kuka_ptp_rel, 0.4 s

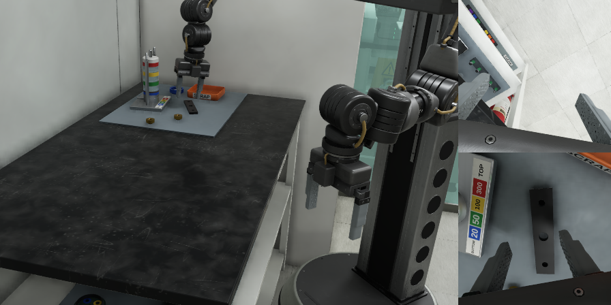R joints 59 69 -108 86 -38 -14 24, 383 -575 837, 10 -8 -99, -98 16 -11, 61. L joints 25 2 20 78 -29 -103 9, 550 348 880, 0 0 -100, 0 100 0, 110. Torso joints 900. Base. Camera 1145 935 1348, -49 -78 -39, -86 51 4

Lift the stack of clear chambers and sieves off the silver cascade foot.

R: PTP_REL {A1 -3.69, A2 3.25, A3 -7.00, A4 10.43, A5 29.93, A6 -27.48, A7 -39.00}
L: PTP_REL {A1 0.11, A2 0.11, A3 -0.20, A4 -0.38, A5 0.06, A6 0.20, A7 0.12}
